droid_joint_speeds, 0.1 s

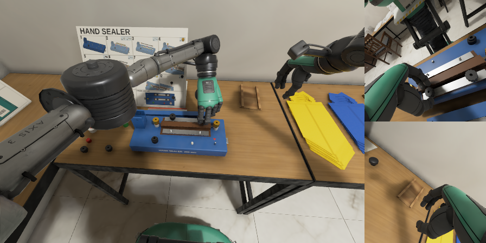R joints 121 70 -115 113 67 -56 50, 547 -275 173, 0 0 -100, 100 2 0, 31, tips 15 24 124, 23 69 125, 6 70 125, -10 40 66, -21 39 60. L joints 89 -7 -89 32 111 -106 -128, 506 -29 77, 1 0 -100, 98 18 1, 26, tips 16 -26 124, 24 -67 125, 6 -67 125, -10 -40 64, -22 -39 58. Torso joints 213. Base. Head 4 43. Camera 151 6 495, 61 6 -79, 8 -100 -1

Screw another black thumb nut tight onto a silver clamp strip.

[-0.02, -0.03, -0.01, -0.01, -0.02, 0.00, 0.03, 0.67, 0.000, 0.000, 0.000, 0.000, 0.000, 0.000, 0.000, 0.000, 0.000, 0.000, 0.000, 0.000, 0.000, 0.000, 0.000, -0.16, 0.85, 0.26, 1.13, 0.29, 0.80, 1.57, 0.72, 0.000, 0.000, 0.000, 0.000, 0.000, 0.000, 0.000, 0.000, 0.000, 0.000, 0.000, 0.000, 0.000, 0.000, 0.000, 0.006, 0.000, 0.000, 0.00, 0.00, 0.00]
